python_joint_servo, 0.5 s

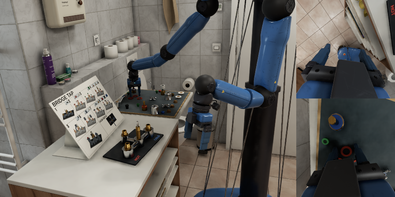R joints 64 39 36 -8 -69 50, 312 -747 898, -6 -16 -99, -93 36 0, 52. L joints 0 1 117 0 -106 0, 464 215 1027, 20 0 -98, 0 -100 0, 94. Torso joints 831. Base. Camera 1003 980 1564, -39 -85 -36, -90 44 -7
right.servo_j([1.112, 0.676, 0.636, -0.136, -1.198, 0.869])
right.gripper.move(0.052)
left.servo_j([-0.001, 0.010, 2.039, 0.001, -1.848, 0.004])
left.gripper.move(0.094)
torso.move(0.831)
base.move(0.000, 0.000, 0.000)

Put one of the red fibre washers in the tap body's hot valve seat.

right.servo_j([1.112, 0.674, 0.638, -0.137, -1.197, 0.870])
right.gripper.move(0.031)
